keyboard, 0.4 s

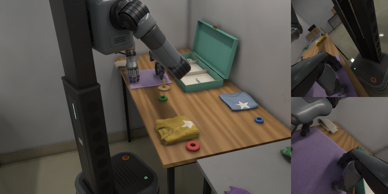R 54 706 1555, 1 100 0, -21 0 98, 52, tips 17 13 123, 27 81 125, 6 81 124, -16 81 121. L -123 706 1520, 1 100 -1, -20 1 98, 52, tips 17 -12 123, 27 -81 125, 6 -81 125, -16 -81 121. Base. Camera 725, -3 48 88, 100 5 0

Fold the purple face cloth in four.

R> x10 thumb 0 5 0 index 0 -5 0 middle 0 -5 0 ring 0 -5 0 L> f1 x10 thumb 0 -4 0 index 0 5 0 middle 0 5 0 ring 0 4 0
